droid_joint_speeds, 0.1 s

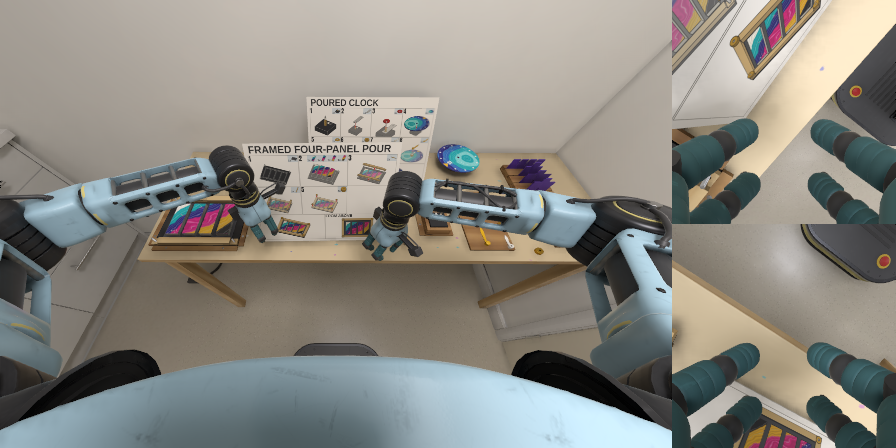R joints 70 43 -91 114 70 -82 -53, 396 -125 99, 0 0 -100, -57 82 0, 26, tips 19 -22 131, 19 21 131, -19 22 131, -19 -22 131. L joints 72 52 -88 108 -104 82 -86, 441 199 121, -1 -1 -100, -80 -61 1, 29, tips 18 23 131, 19 -23 131, -19 -22 131, -19 23 131. Torso joints 760. Base. Head 0 57. Camera 124 1 646, 54 0 -84, 0 -100 0

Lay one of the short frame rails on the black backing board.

[-0.16, 0.35, 0.13, -0.33, 0.01, 0.21, 0.41, 0.76, 0.000, 0.000, 0.000, 0.000, 0.000, 0.000, 0.000, 0.000, 0.000, 0.000, 0.000, 0.000, 0.00, 0.00, 0.00, 0.00, 0.00, 0.00, 0.00, 0.74, 0.000, 0.000, 0.000, 0.000, 0.000, 0.000, 0.000, 0.000, 0.000, 0.000, 0.000, 0.000, 0.000, 0.000, 0.000, 0.00, 0.00, 0.00]
